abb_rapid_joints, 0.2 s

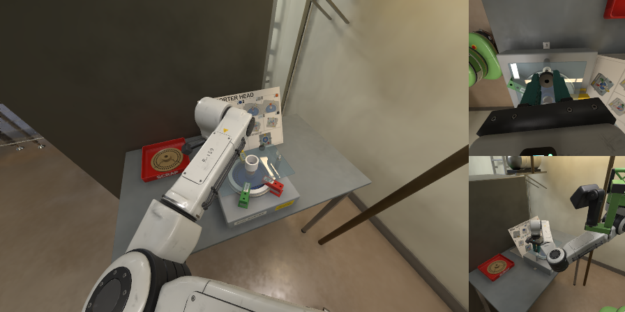R joints -54 67 90 114 111 99 -146, 818 24 999, 0 0 -100, 100 -4 0, 27. Torso joints 526. Base. Camera 509 154 1445, 57 -35 -75, -52 -85 0
MoveAbsJ [-53.6,67.1,89.7,114.3,111.1,99.2,-146.3], vmax, fine, tool0;
g_MoveTo 26.7;
Set_torso [525.7];
Set_base [0.0,0.0,0.0];

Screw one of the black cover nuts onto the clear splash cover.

MoveAbsJ [-53.6,66.7,90.3,113.9,111.7,98.7,-146.0], vmax, fine, tool0;
g_MoveTo 0.0;
